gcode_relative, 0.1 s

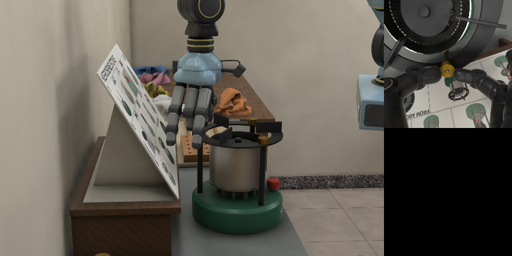R 534 471 1022, 0 2 -100, 10 99 2, 17, tips 0 -22 158, 30 99 175, 0 18 161, -30 95 176. Base. Camera 240 1598 1369, 26 -92 -29, -96 -27 0

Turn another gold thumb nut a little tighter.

G91 G1 X-0.2 Y-0.8 Z-0.1 A0.0 B0.0 C-3.6 S1.6
